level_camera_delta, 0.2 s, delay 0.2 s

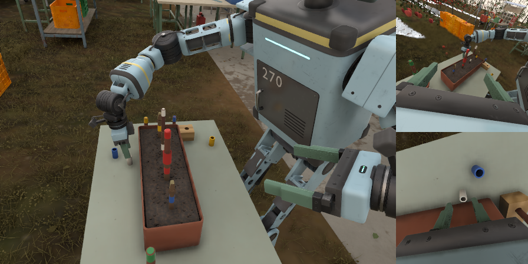R -209 632 717, 16 99 4, -22 0 98, 45. L 179 286 309, -72 35 60, 63 -1 77, 110. Base. Camera 706, 5 59 81, 100 -9 0

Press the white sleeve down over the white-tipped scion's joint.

R500528502500501500494 L500500500
